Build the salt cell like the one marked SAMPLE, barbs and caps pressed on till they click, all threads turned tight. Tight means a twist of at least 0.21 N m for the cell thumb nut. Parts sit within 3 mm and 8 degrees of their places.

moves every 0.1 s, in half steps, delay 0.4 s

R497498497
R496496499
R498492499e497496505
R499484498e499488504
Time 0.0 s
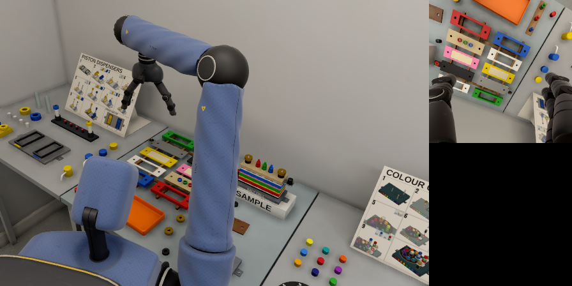C534 R448662539500600500402500522152t500408677i515590678m485590678e505580438

R497478497e501480504
R497472497e500476506
R496466499e498470506
R498458499e498464506
R499452498e497460503
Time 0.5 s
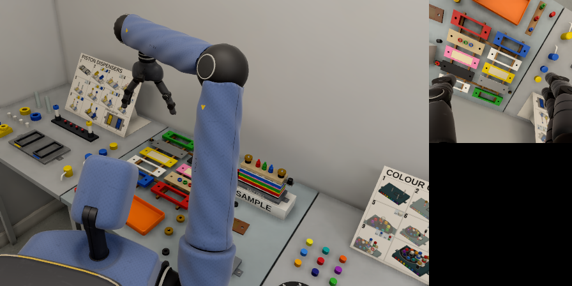C534 R448660539500600500402500522152t500408677i515590678m485590678e505579438

R497448497e492458500
R496448499e489458501
R497452497e495460503
R499458498e498462506
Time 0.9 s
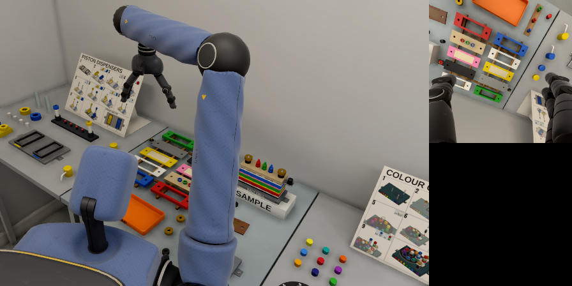C534 R448653539500600500402500522152t500408677i515590678m485590678e505572438

R499460498e498462506
R496458499e498462506
R497454497e497460503
R497458497e499462504
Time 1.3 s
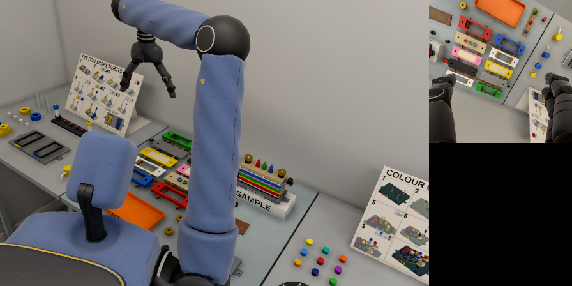C534 R448643539500600500402500522152t500408677i515590678m485590678e504563437

R497458497e498462506
R498458499e498462506
R496460499e500462506
R497456497e498460506
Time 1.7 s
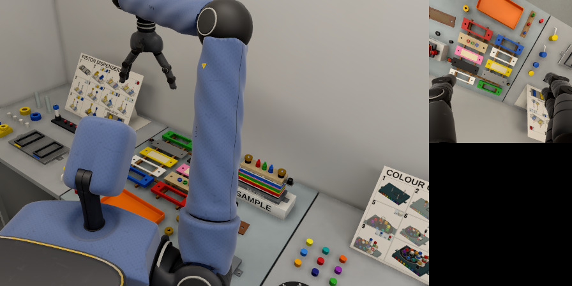C534 R448634539500600500402500522152t500408677i515590678m485590678e504554437

R497456497e498460506
R497454497e497460503
R497454497e497460503
R497456497e498460506
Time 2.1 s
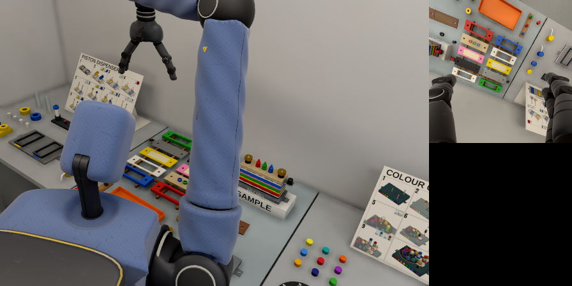C534 R448625539500600500402500522152t500408677i515590678m485590678e504545437

R498460499e500462506
R498454499e497460505
R497454497e497460505
R495456497e498460506
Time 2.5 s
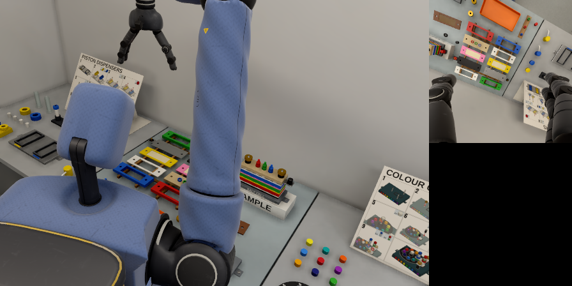C534 R448616539500600500402500522152t500408677i515590678m485590678e504536437

R497454497e497460505
R499454498e497460505
R497458497e498462506
R496460499e500462506
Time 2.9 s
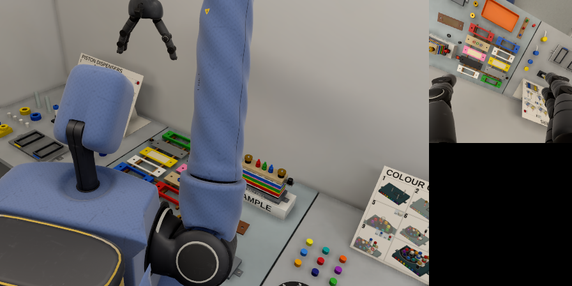C534 R448607539500600500402500522152t500408677i515590678m485590678e504527437

R496458499e498460506
R497454497e497460505
R497454497e497460503
R497456497e497460505
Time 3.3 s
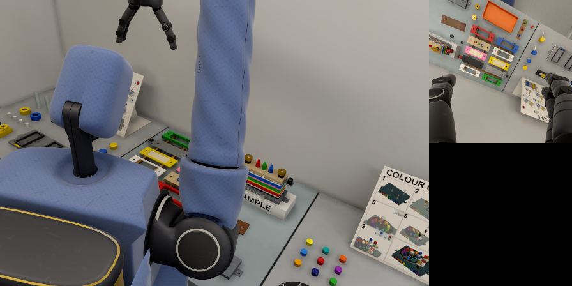C534 R448598539500600500402500522152t500408677i515590678m485590678e504518437

R497456497e498460506
R497458497e498462506
R496460499e498464506
R496458499e497462505
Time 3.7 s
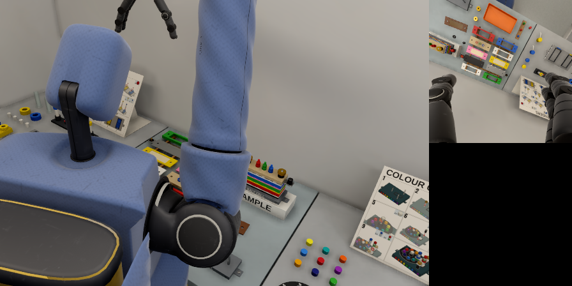C534 R448589539500600500402500522152t500408677i515590678m485590678e504509437

R497454497e497460505
R497454497e498460506
R497456497e498460506
R497456497e497460505
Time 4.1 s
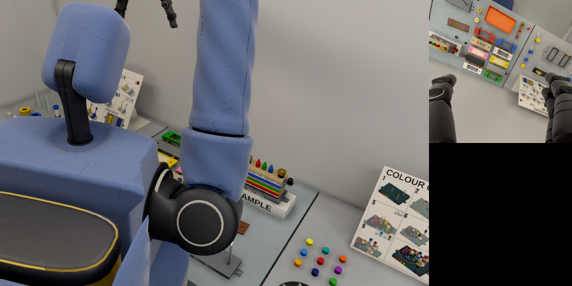C534 R448580539500600500402500522152t500408677i515590678m485590678e504500437

R497460497e498462506
R496462499e502462509
R497470497e507466512
R497476497e504476509
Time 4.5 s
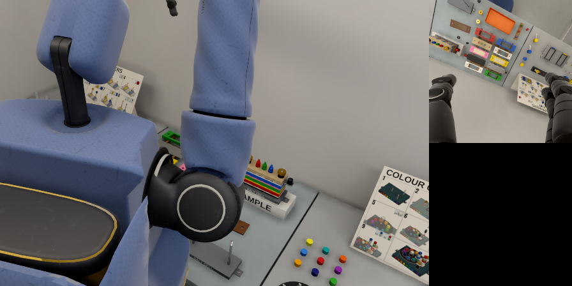C534 R448571539500600500402500522152t500408677i515590678m485590678e504491437

R496484499e498488506
Re497496505
hold
R497496497
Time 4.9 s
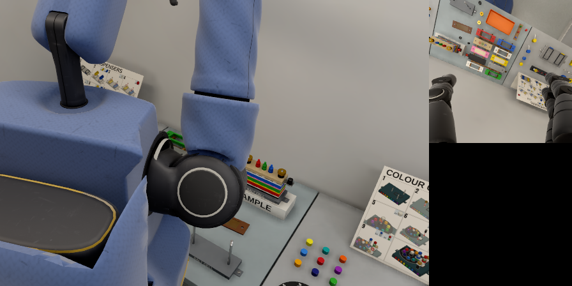C534 R448563539500600500402500522152t500408677i515590678m485590678e505482438

hold
hold
hold
B499503498
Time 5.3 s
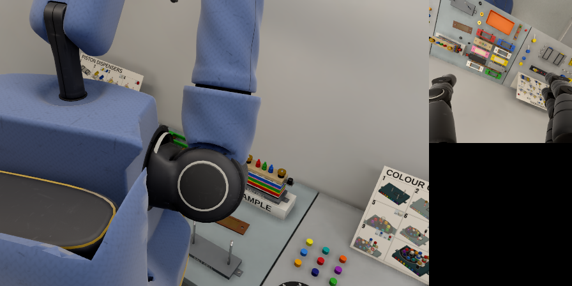C534 R448562539500600500402500522152t500408677i515590678m485590678e505480438

B497511493
B495521487
B493532480
B490541474
B488549469
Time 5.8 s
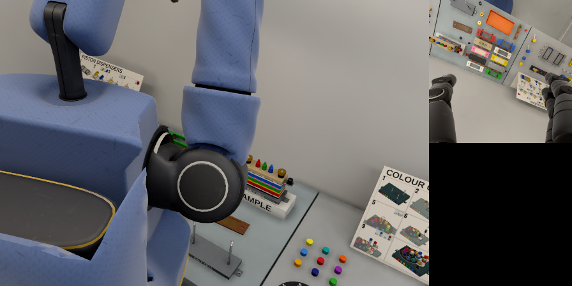C534 R448562539499600500403499522152t500408677i515590678m485590678e505480438

B487557464
B486562461
B485564460
B485566459
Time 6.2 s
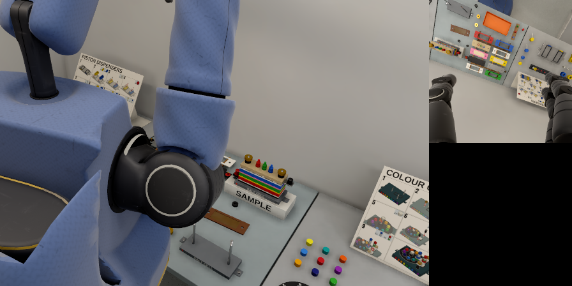C534 R443562538500600500404500529152t500408677i515590678m485590678e495480434

B486566459
B486563460
B487559463
B488553466
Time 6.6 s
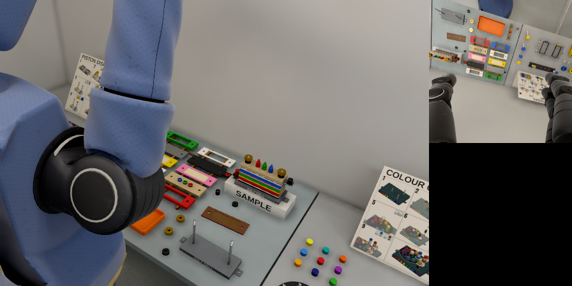C534 R436562537500600500408500540152t500408677i515590678m485590678e477480427

B489544472
B491537477
B494526484
B496515491
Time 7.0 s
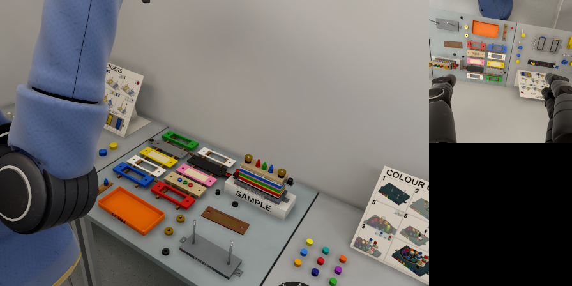C534 R429562536500600500413500550152t500408677i515590678m485590678e457480423

hold
hold
hold
hold
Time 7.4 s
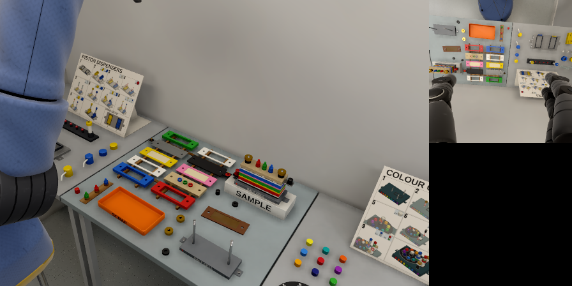C534 R425562537500600500417500555152t500408677i515590678m485590678e444480421

hold
hold
R492498500
hold
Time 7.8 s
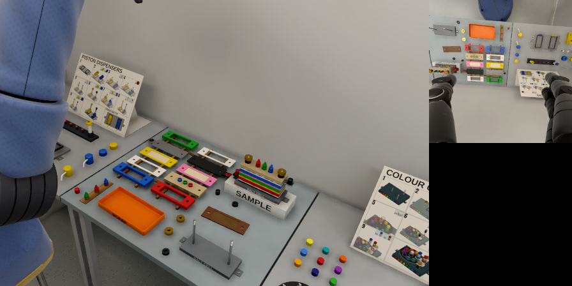C534 R426562536499600500417499555152t500408677i515590678m485590678e443480421

hold
hold
R494492498
R494480500e498486506
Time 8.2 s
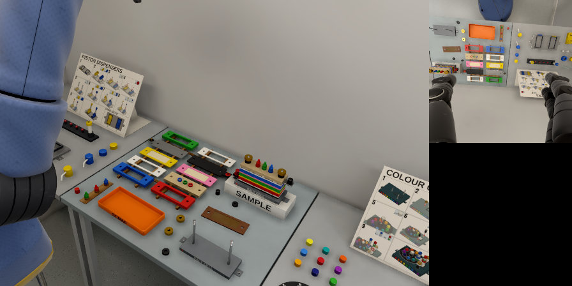C534 R425562536500600500417500555152t500408677i515590678m485590678e443480421

R494466500e500468506
R494452498e500458506
R497444497e493458504
R496448499e493460504
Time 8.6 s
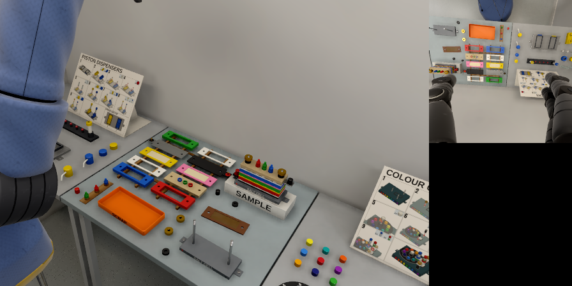C534 R425561536500600500417500555152t500408677i515590678m485590678e443480421

R496456499e496462507
R496458499e500462508
R496458499e500460506
R496456499e500460506
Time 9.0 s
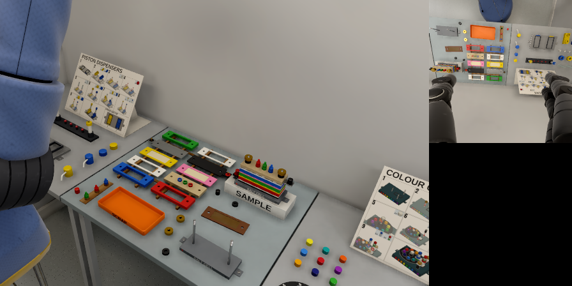C534 R425550536500600500417500555152t500408677i515590678m485590678e442471421

R494456498e500460506
R494454498e500460506
R494456498e498460506
R496460499e504462507
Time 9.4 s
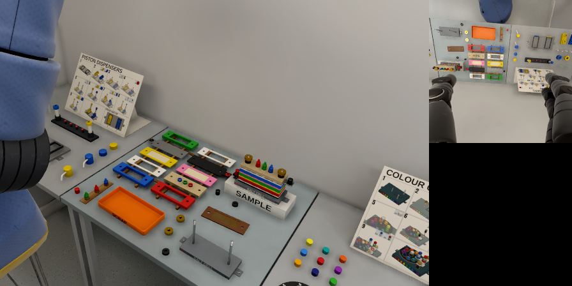C534 R425542536500600500417500555152t500408677i515590678m485590678e441462421

R496472499e512468509
hold
hold
hold
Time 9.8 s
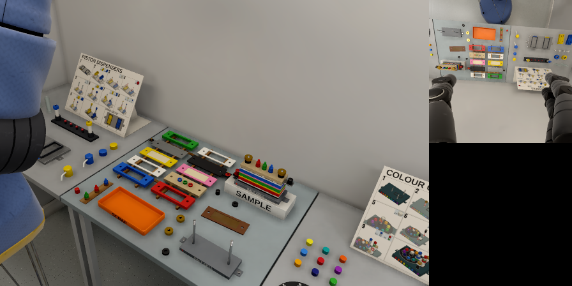C534 R425533536500600500417500555152t500408677i515590678m485590678e441453421

hold
hold
R501510488500498500500t500504500i500496500m500496500
R512528478500494500500t500512500i500488500m500488500
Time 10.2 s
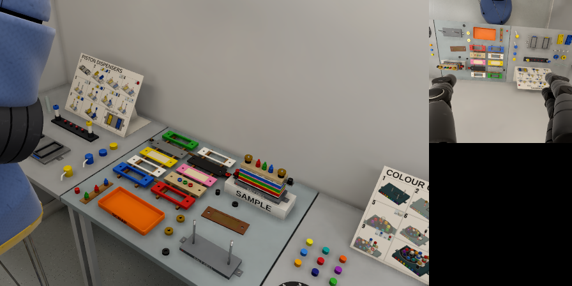C534 R425531536500600500417500555152t500408677i515590678m485590678e443449421

R523546469500490500500
R531560461500486500500t500510499i500490499m500490499
R536570452500484500500t500507499i500497499m500497499e581516474
R539578446500482500500t500505500i500496500m500496500e582518470
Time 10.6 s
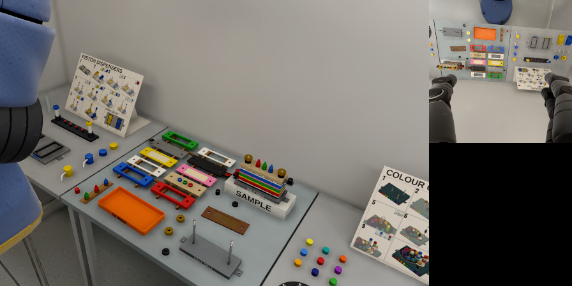C534 R426532535500600500416500554152t500411677i515587679m485587679e444449421

R537580446500480500500t500504502i500493501m500493501e580522472
R537582446500478500500t500498500i500497500m500497500e577524475
R537580448500478500500t500503501i500495501m500495501e571526475
R539582448500478500500t500518501i500486501m500486501e566526476
